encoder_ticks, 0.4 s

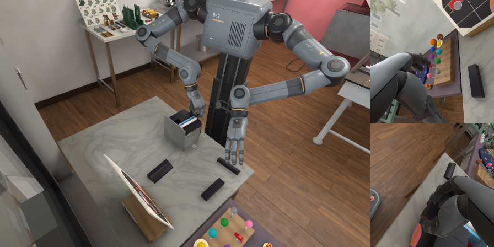R joints 39 50 -79 129 38 -59 13, 357 -10 128, 0 -21 -98, 23 95 -20, 27, tips 16 25 123, 26 69 124, 6 69 124, -14 43 56. L joints 42 73 -75 122 12 -77 89, 545 278 202, 9 30 -95, -96 -23 -16, 96, tips 17 26 116, 30 -118 116, 6 -120 116, -19 -120 113. Torso joints 853. Base. Camera 1121 370 854, -63 -35 -69, -54 84 6
2497,2618,1146,3514,2481,1381,2190,27,16,25,123,26,69,124,6,69,124,-14,43,56,2530,2875,1191,3432,2184,1173,3062,96,17,26,116,30,-118,116,6,-120,116,-19,-120,113,853,0,0,2048

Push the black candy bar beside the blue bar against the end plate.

2428,2592,1076,3571,2227,1308,2272,36,16,20,123,25,73,124,6,73,124,-13,40,66,2530,2873,1191,3430,2184,1173,3061,96,17,25,116,30,-118,116,6,-120,117,-19,-120,114,853,0,0,2048
